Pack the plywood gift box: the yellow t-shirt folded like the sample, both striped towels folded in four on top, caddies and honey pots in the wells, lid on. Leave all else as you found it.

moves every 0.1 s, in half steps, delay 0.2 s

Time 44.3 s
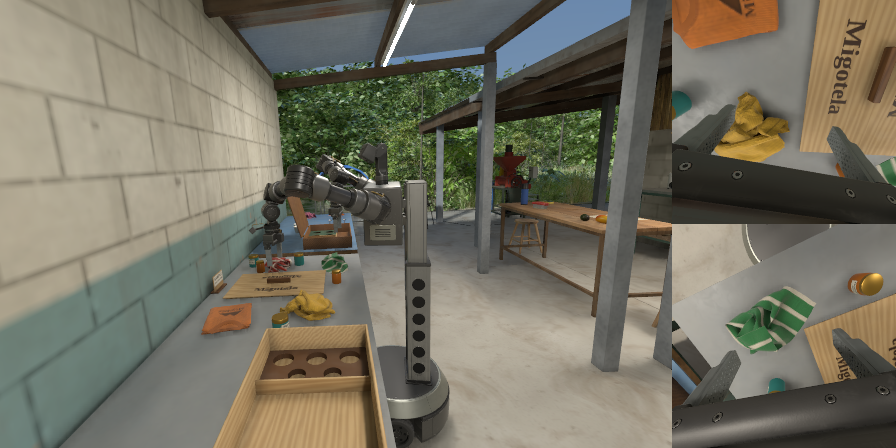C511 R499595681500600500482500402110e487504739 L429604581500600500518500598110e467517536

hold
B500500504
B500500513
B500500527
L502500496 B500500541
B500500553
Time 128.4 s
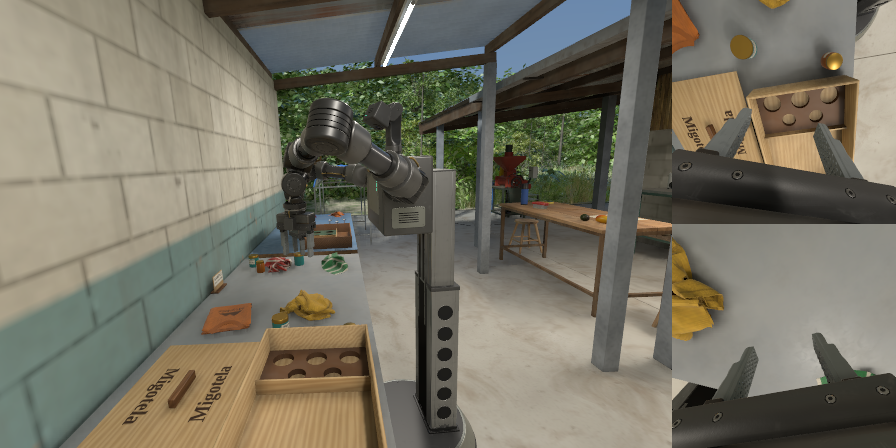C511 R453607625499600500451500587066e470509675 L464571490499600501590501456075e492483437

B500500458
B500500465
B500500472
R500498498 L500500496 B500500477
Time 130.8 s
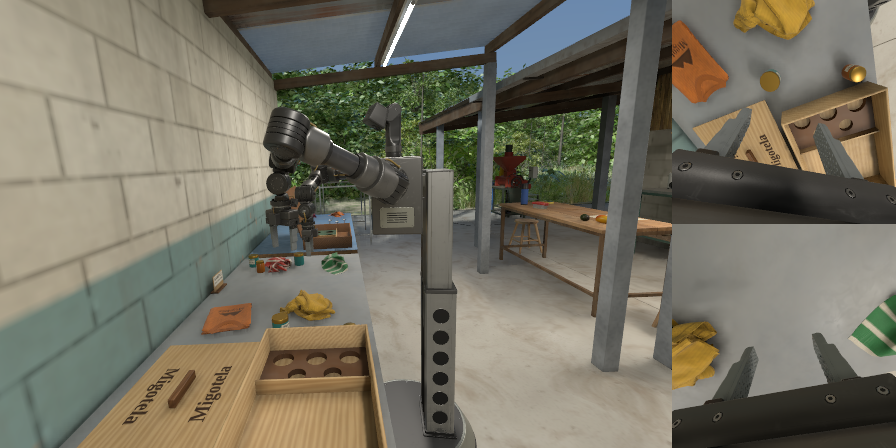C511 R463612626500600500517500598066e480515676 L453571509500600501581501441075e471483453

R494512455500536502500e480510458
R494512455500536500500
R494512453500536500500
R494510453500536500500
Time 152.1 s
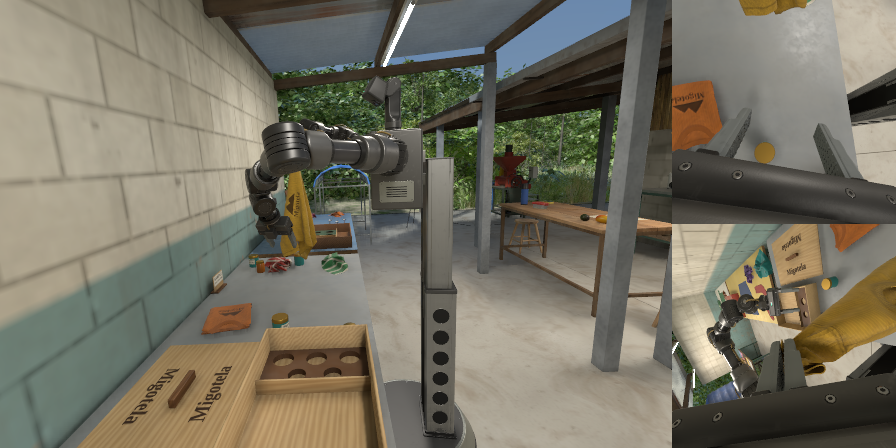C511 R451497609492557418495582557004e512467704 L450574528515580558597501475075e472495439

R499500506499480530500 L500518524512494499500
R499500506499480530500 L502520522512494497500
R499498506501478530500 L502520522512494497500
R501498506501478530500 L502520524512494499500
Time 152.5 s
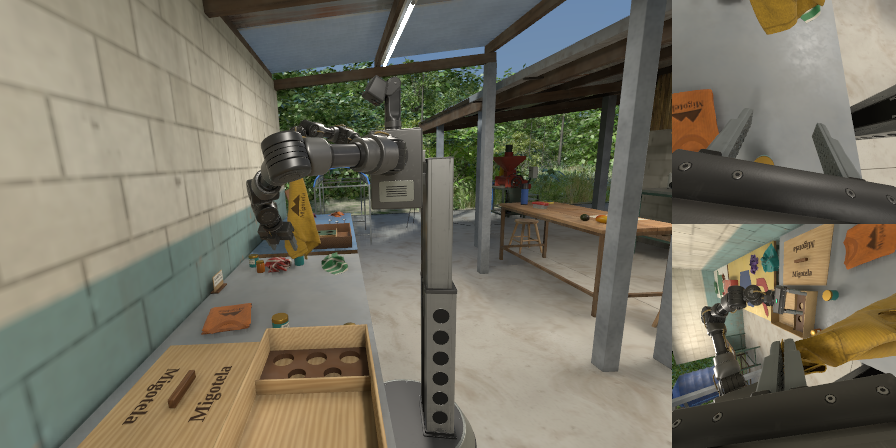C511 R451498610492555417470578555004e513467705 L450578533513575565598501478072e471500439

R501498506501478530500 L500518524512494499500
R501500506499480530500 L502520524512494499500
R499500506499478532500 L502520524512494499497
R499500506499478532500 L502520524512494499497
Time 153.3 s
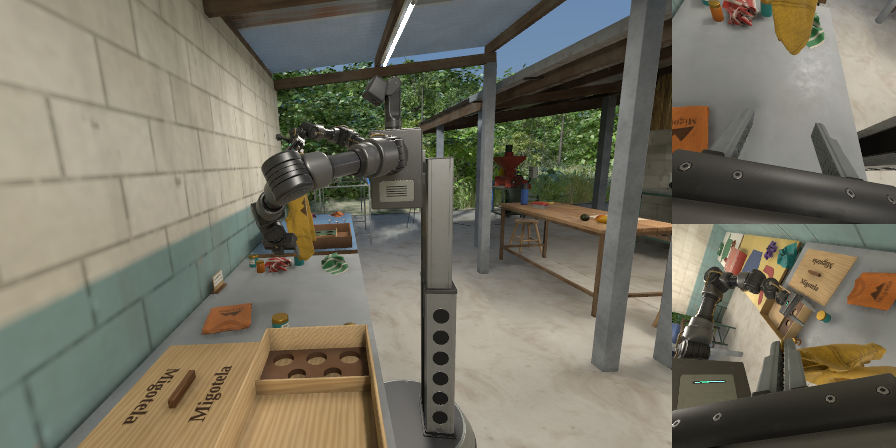C511 R451497613494552415428557540004e514468706 L450586543510563577599501486069e471511441

R501500506501478530500 L500518524512494499500
R502498504499478530500 L500518524512494499500
R499500506499480530500 L500518522512494499500
R499500506499478532500e506492499 L502520522512494499500
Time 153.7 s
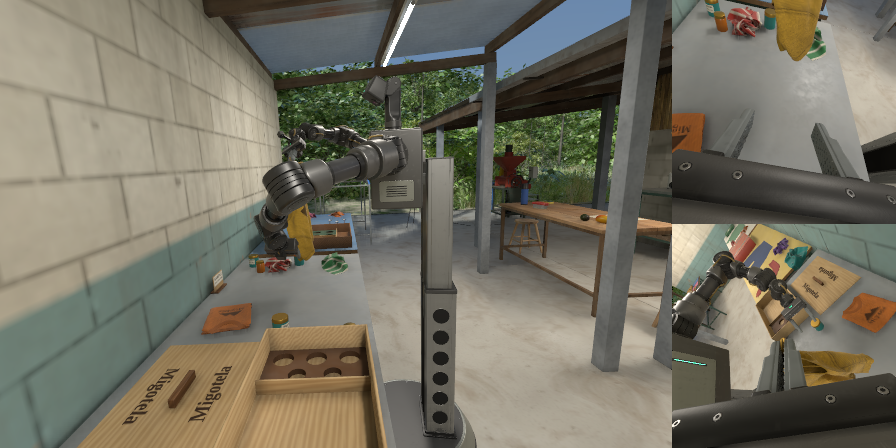C511 R451497614495552414413540529004e515467706 L450590547507557582600501490069e471518442

R501500506501478532500 L500520522512492499497e499530512
R504498504501478532500 L502520524512494497500
R502498504499480530500 L502518522512494497500
R499500506500482526500 L502518520510494499500
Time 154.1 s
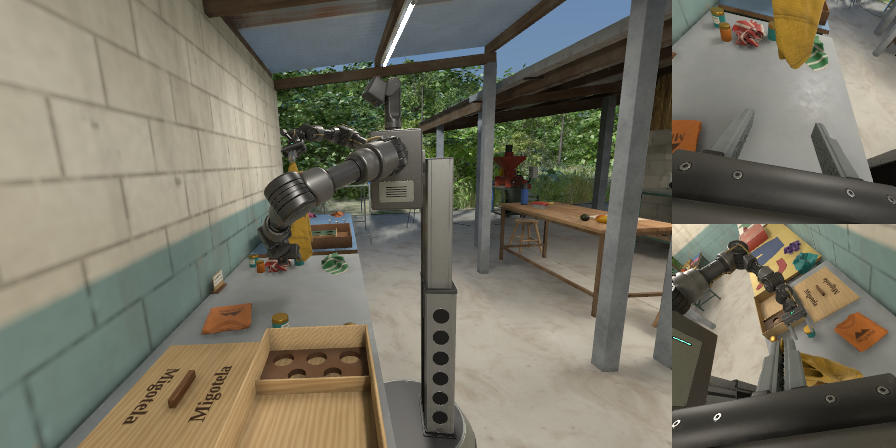C511 R451498615497551414403521516004e515466706 L450594552504550587600501495069e471523444

R499500506500484522500 L500514518508494499500
R502500504500488516500 L499510512506496501500
R502500502501492512500 L499506508504498500500
hold
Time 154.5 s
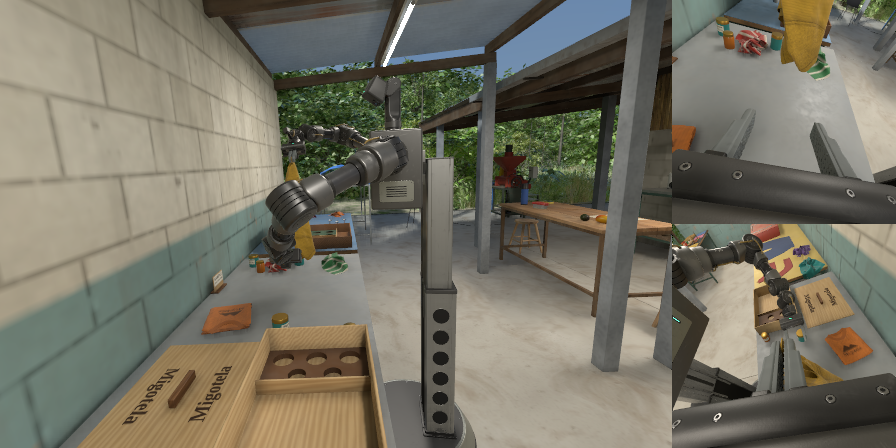C511 R451497616499550414400504504004e516465706 L450597556502544590600500498066e471529446

L502500502502500500500
hold
hold
hold
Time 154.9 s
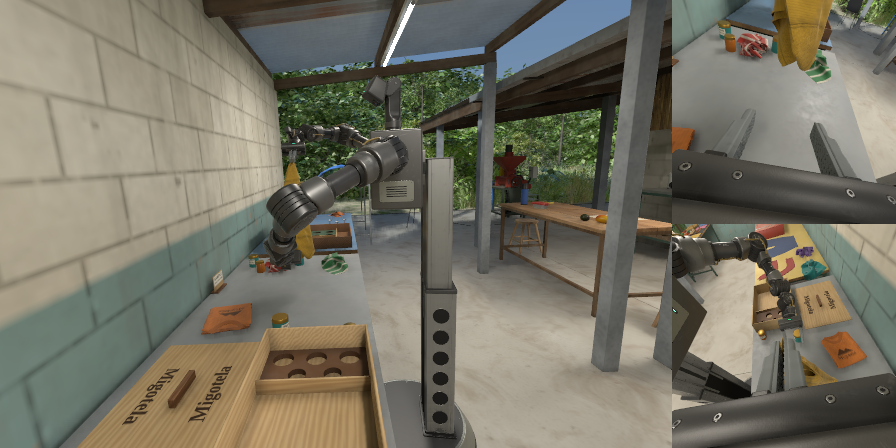C511 R451498616499550414400500502004e516465706 L450597556501542591600500499066e471530446

L500500500
hold
hold
hold
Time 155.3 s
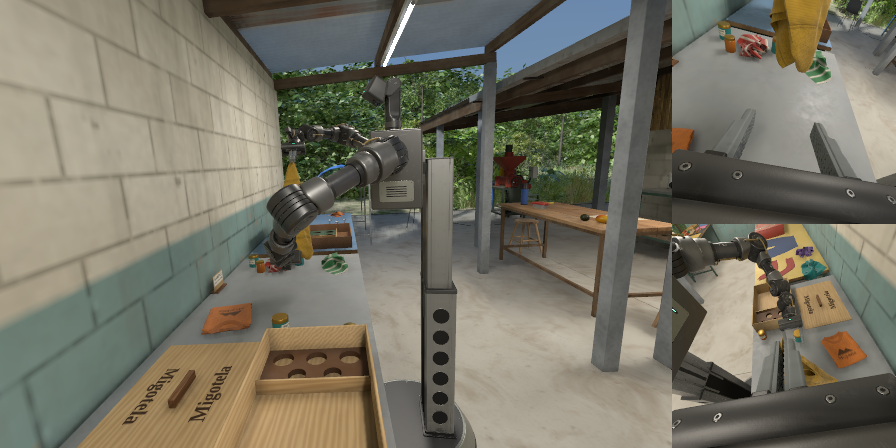C511 R451498616499550414400500502004e516465706 L450597556501542591600500499066e471530446

hold
hold
hold
hold
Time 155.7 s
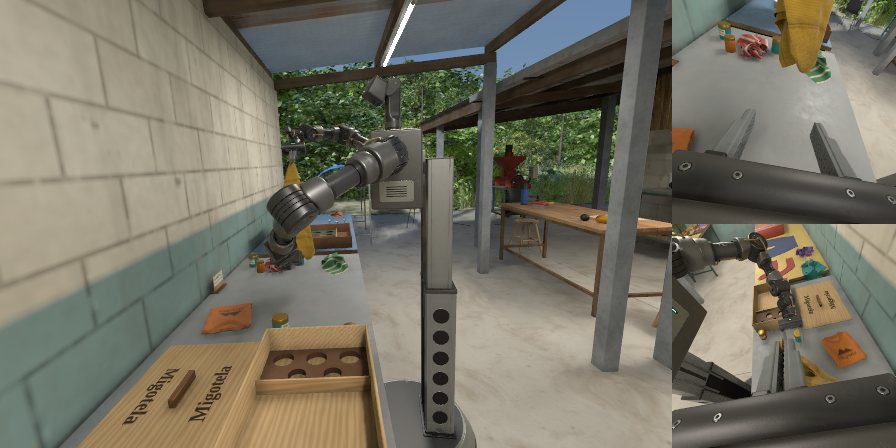C511 R451498616499550414400500502004e516465706 L450597556501542591600500499066e471530446

hold
hold
hold
hold
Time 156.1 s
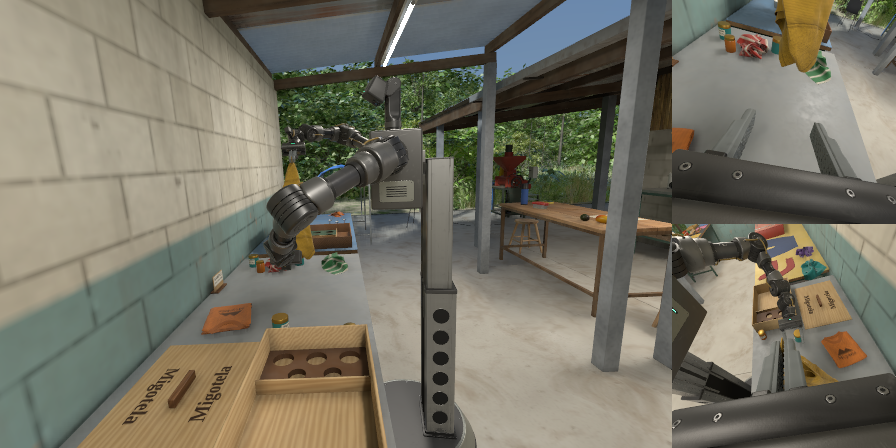C511 R451498616499550414400500502004e516465706 L450597556501542591600500499066e471530446

hold
hold
hold
hold
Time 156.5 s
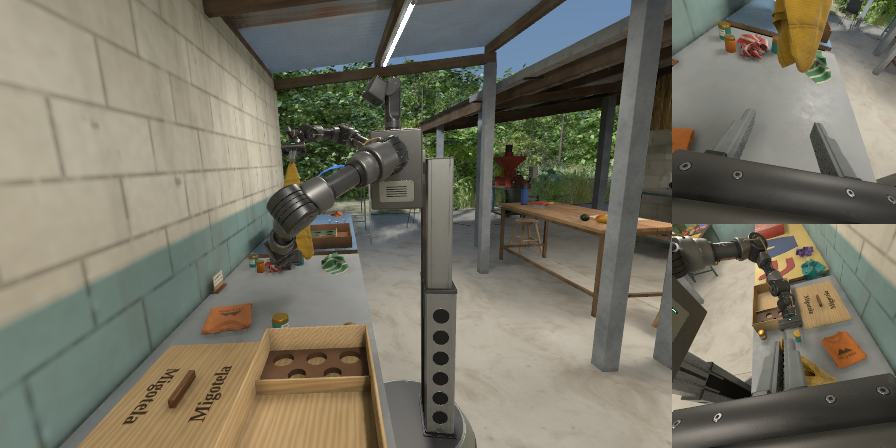C511 R451498616499550414400500502004e516465706 L450597556501542591600500499066e471530446

L502504516500504498500
L505508535500508498497
L508512561502514500500
L511516577502518500500
L514518588502520500500
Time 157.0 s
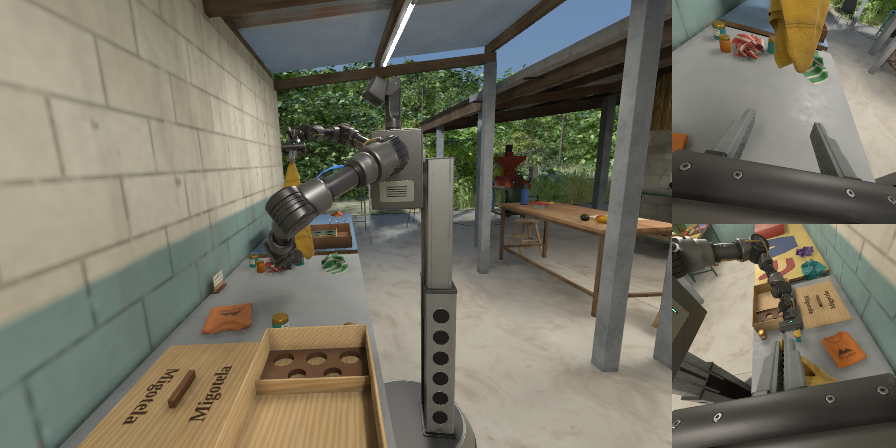C511 R451497616499551414400500502004e516465706 L451599562506542591600500494063e468532452

L514518588502520498497e459520589
L514518588502522500500
L512518588502522500500
L512518588502520500500
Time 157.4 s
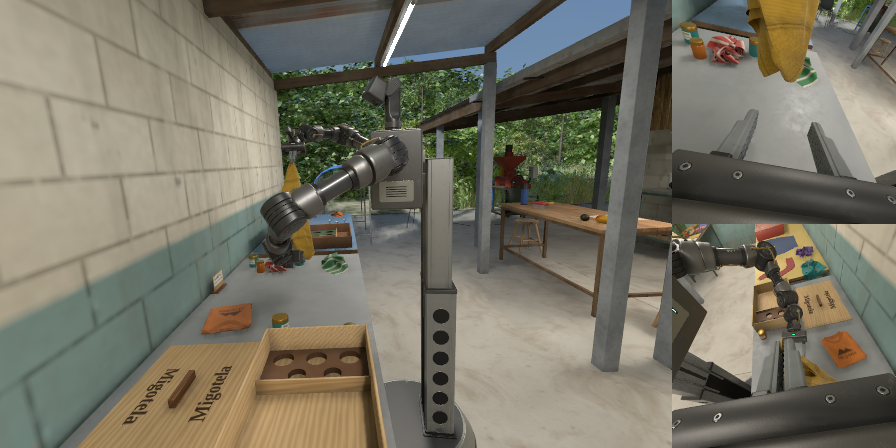C511 R451498616499550414400500502004e516465706 L454602579519540590598499480060e461536468

L512518584502520498500
L513516574502518498500
L510514563502514500497
L508510545502510500500
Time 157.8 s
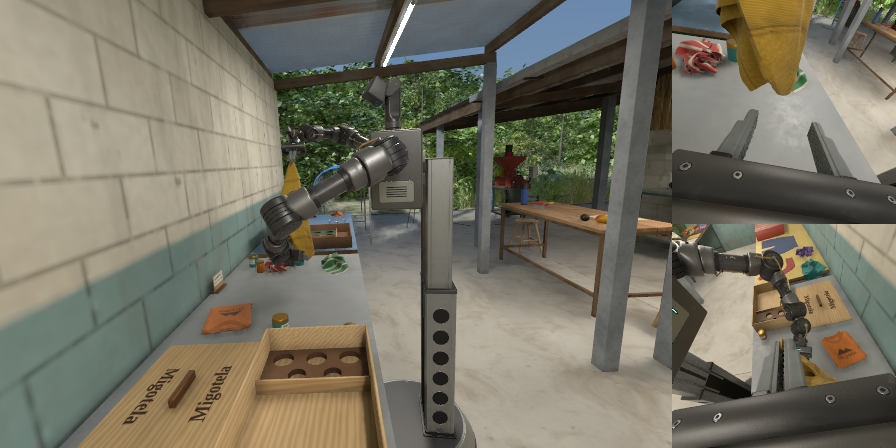C511 R451498616499550414400500502004e516465706 L456606595532538587594499466060e457540486

L505506531502506500500
L502502516500504500500
hold
L500500500
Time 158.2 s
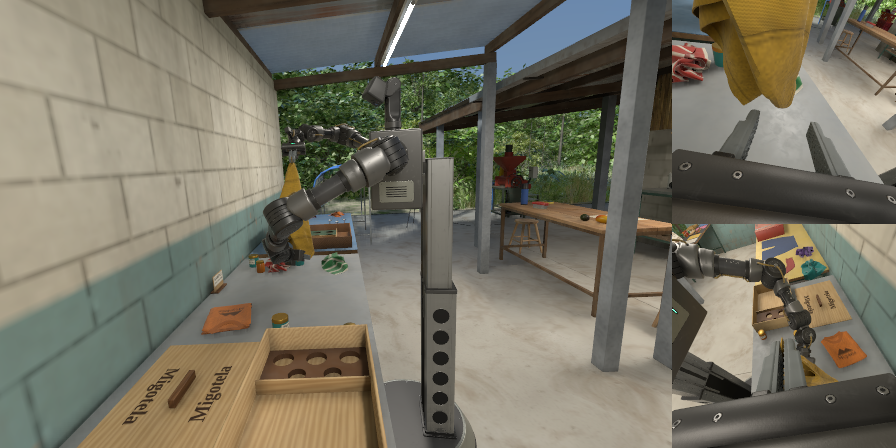C511 R451498616499550414400500502004e516465706 L457607602536537585592499461057e457542495

hold
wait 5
L500500498
hold
hold
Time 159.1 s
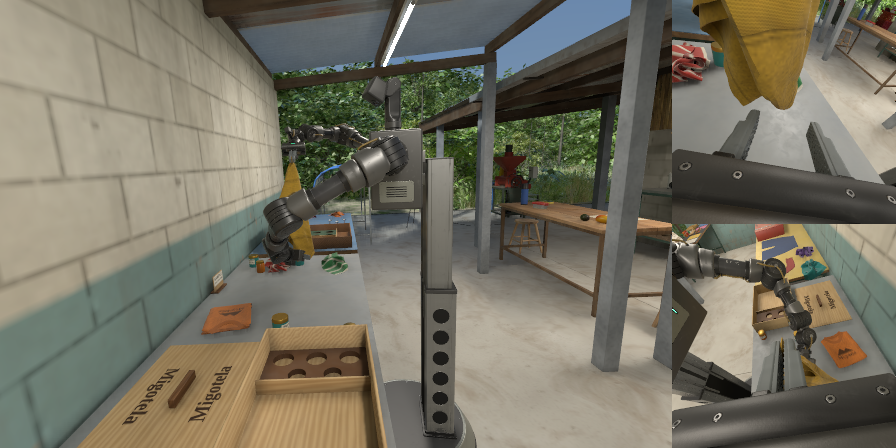C511 R451498616499550414400500502004e516465706 L457607602536538585592499461057e457542495

L500500500
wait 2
L503502508
L508504519502500500500
L513508533
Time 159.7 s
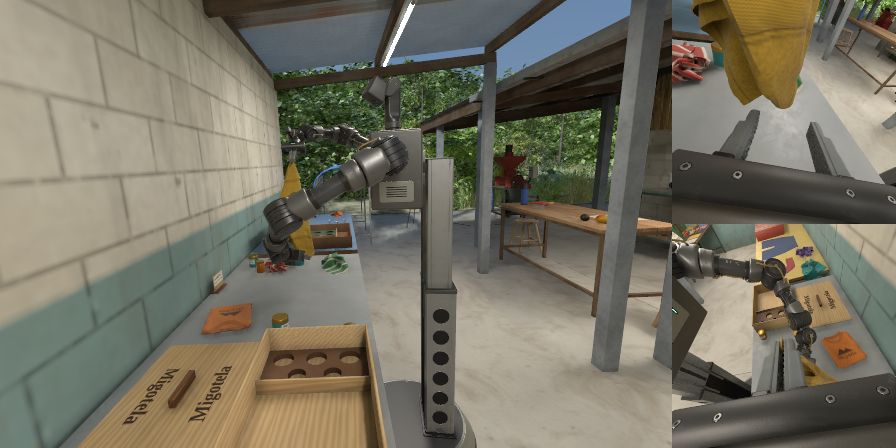C511 R451498616499550414400500502004e516465706 L457608603536538585592499461057e457542495

L514512542502500500497
L518512548502500500500e506514545
L518512548
L518510548502500498500
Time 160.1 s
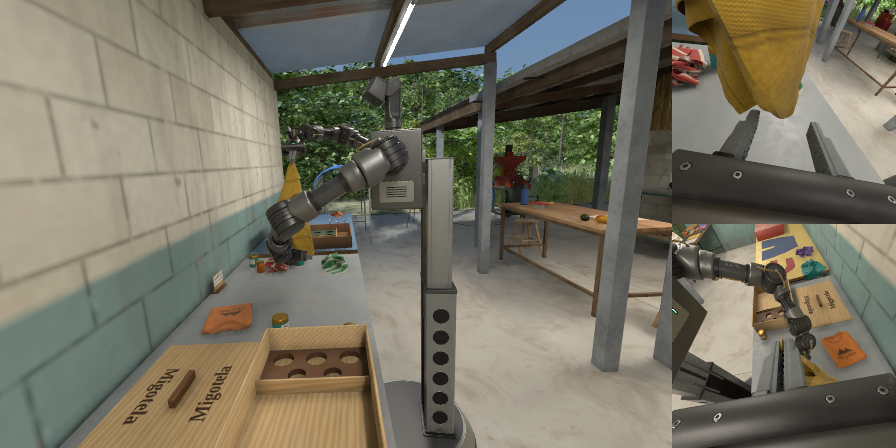C511 R451498616499550414400500502004e516465706 L459609609536537586592500461055e458545500

L516510546
L516510542504500498500
L513510535
L510506525
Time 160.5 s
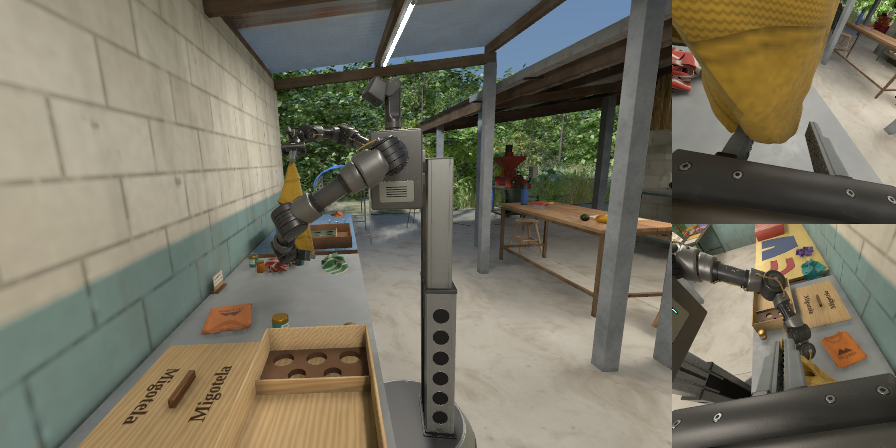C511 R451498616499550414400500502004e516465706 L463612619537535586592500461054e460548510

L506502517
L503502508
hold
hold
